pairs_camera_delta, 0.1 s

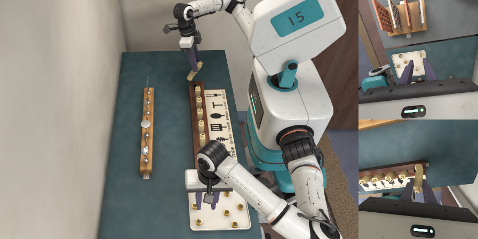R 74 -232 1440, 22 68 69, 27 -73 63, 29. L 81 259 1005, 0 66 75, -100 2 -2, 32. Base. Camera 1106, 0 -66 -75

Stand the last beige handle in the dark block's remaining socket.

R: position x=+11 y=+9 z=+2 rotation rx=-1.5 ry=+0.4 rz=-17.0 grip=-10 | L: position x=+0 y=+0 z=+0 | base forward=+0 left=+0 turn_left=+0.0
